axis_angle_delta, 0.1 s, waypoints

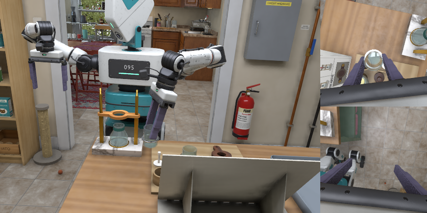R 279 -341 232, 0 0 -100, 0 -100 0, 128. L 575 152 189, 11 -24 -97, -91 -41 0, 51. Base. Camera 1418 216 608, -93 -4 -36, -6 100 5

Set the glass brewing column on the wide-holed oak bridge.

right position: 0.0 -0.1 0.0
left position: -5.8 -6.4 5.4; rotation: 0.00 0.01 -1.00 14.2; gripper: 4.1
base: 0.0 0.0 0.0
